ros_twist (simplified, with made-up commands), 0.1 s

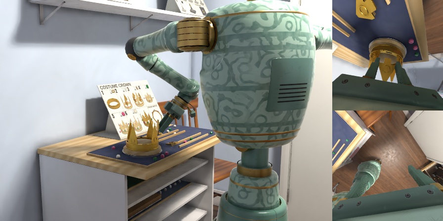R 351 -447 370, 0 0 -100, 0 -100 0, 110. L 358 208 111, 16 59 -79, -97 25 -1, 43. Base. Camera -966 865 438, 88 -45 -17, -46 -89 0

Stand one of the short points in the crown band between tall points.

right_twist: {linear: {x: 0.000, y: 0.000, z: 0.000}, angular: {x: 0.00, y: 0.00, z: 0.00}}
right_gripper: {position: 0.110}
left_twist: {linear: {x: 0.001, y: 0.011, z: -0.023}, angular: {x: -0.04, y: 0.00, z: -0.06}}
left_gripper: {position: 0.033}
cmd_vel: {linear: {x: 0.000, y: 0.000}, angular: {z: 0.00}}
